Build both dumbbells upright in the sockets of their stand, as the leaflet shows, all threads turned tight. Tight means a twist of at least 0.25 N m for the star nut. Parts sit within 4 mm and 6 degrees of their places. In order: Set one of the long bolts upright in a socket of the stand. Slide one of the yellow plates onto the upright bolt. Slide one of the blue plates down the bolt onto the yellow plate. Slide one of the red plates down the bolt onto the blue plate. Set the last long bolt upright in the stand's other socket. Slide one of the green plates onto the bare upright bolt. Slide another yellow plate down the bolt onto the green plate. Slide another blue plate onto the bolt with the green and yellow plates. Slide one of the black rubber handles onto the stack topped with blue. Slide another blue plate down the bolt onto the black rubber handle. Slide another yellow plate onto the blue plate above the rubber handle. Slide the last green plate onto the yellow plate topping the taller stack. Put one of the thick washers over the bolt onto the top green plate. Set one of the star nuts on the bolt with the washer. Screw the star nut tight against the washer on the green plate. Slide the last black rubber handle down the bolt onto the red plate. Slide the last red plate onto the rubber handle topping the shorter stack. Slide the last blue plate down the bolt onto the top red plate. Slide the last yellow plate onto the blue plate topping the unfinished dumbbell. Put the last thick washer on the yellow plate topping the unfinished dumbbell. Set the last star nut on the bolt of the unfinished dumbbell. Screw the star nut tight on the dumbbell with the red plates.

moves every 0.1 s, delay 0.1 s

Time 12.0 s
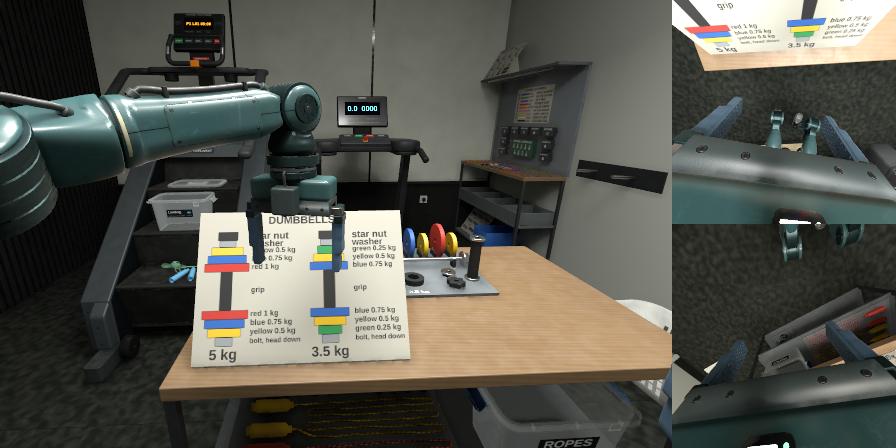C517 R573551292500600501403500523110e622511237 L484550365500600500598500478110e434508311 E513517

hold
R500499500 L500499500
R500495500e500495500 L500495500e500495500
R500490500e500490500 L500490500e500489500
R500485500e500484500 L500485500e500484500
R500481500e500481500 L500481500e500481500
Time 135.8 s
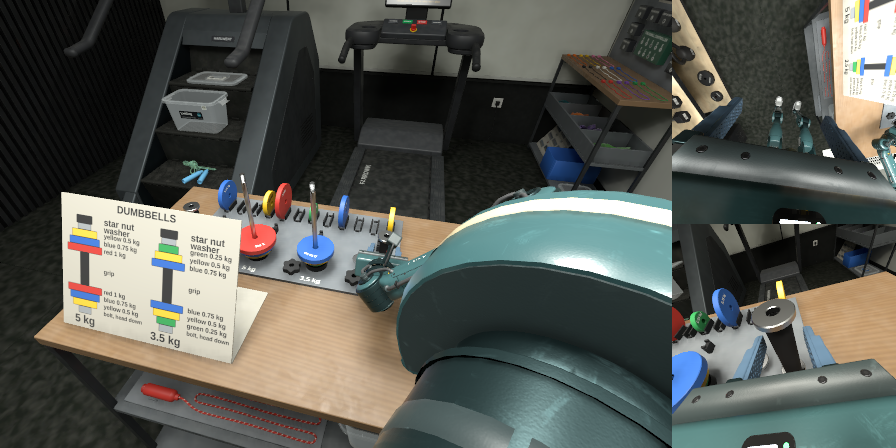C538 R529643406521534592597503477052e568571339 L372543281500600501565500576110e395500210 E451539

hold
R501500500500500500460
R500500500500500500460
R500500500500500500460
R500500500500500500460
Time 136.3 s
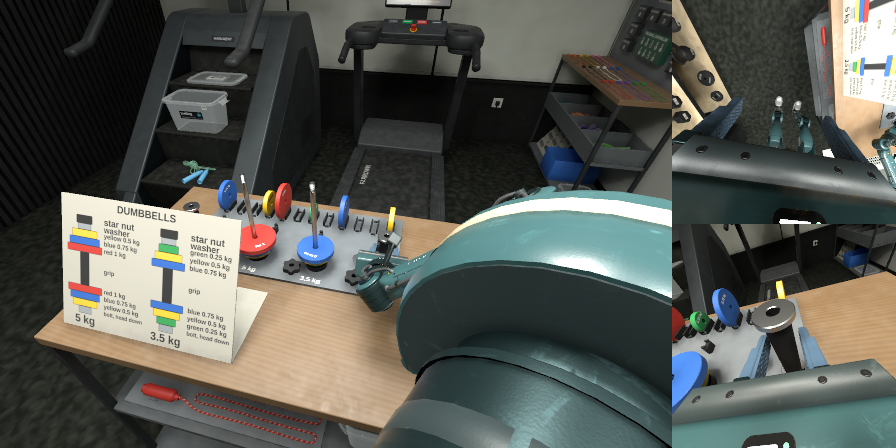C538 R529643406521534592597503477036e568570339 L372543281500600501565500576110e395500210 E451539

hold
hold
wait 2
R500496500
R500488500
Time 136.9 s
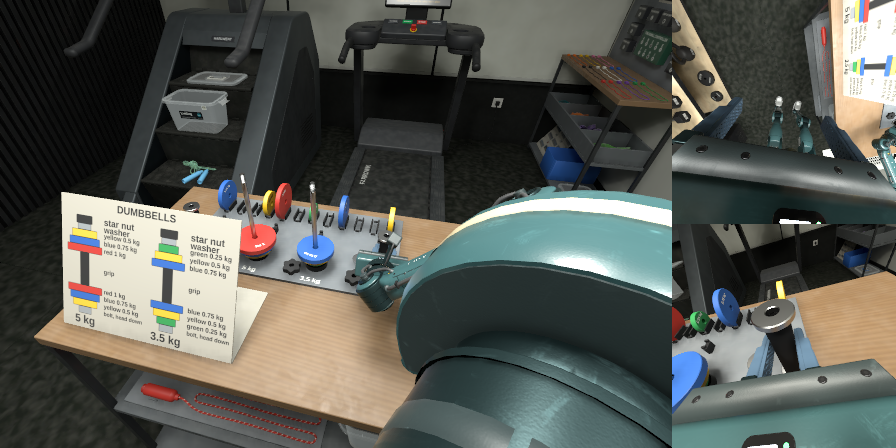C538 R529643406521534592597503477028e568570339 L372543281500600501565500576110e395500210 E451539

R499478500
R499469500
R495463502
R489458505
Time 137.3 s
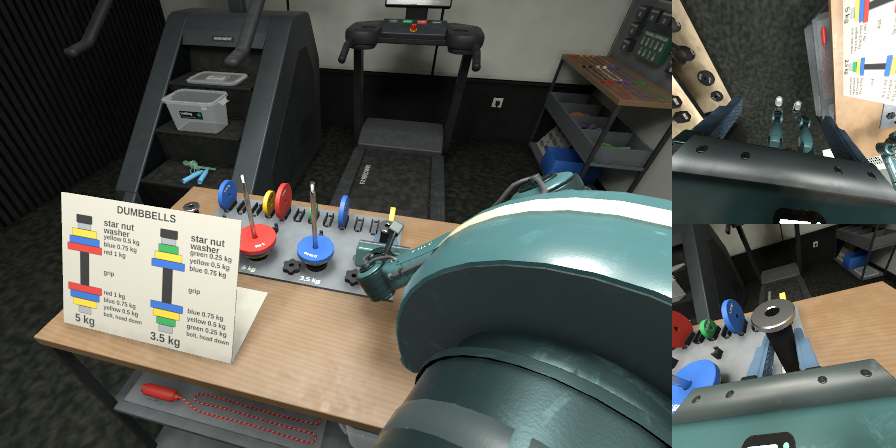C538 R529633405521535591597503477028e571565340 L372543281500600500565500576110e395500210 E451539

R483456507
R479455509
R476455510
R475455509
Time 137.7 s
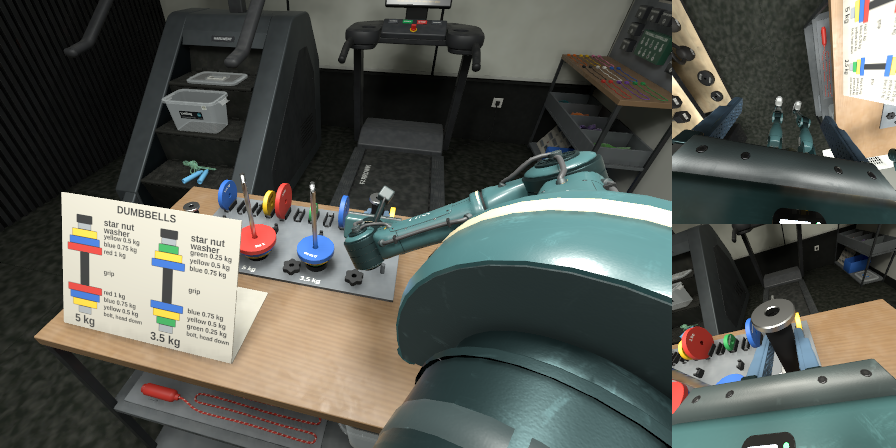C538 R522614409521534592597503477028e573558341 L372543281500600500565500576110e395500210 E451539

R474455509
R474456508
R473456508
R472457507
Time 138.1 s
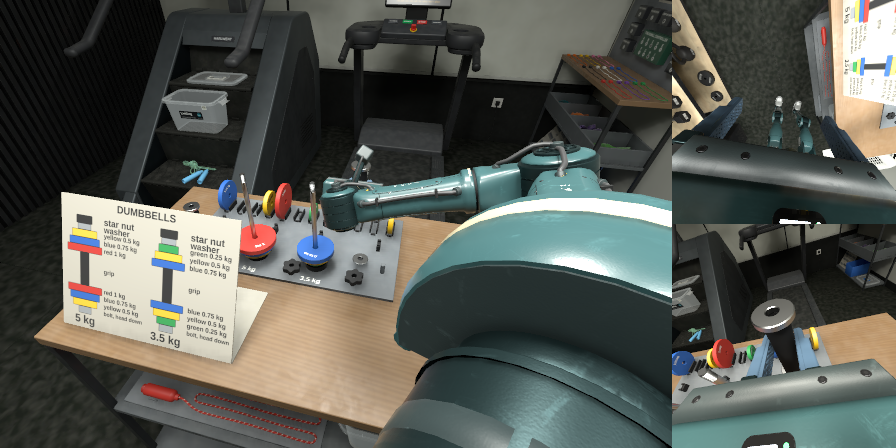C538 R511596412521535592597503477028e570556343 L372543281500600500565500576110e395500210 E451539

R470458506
R468460505
R466465502e470504511
R465474499
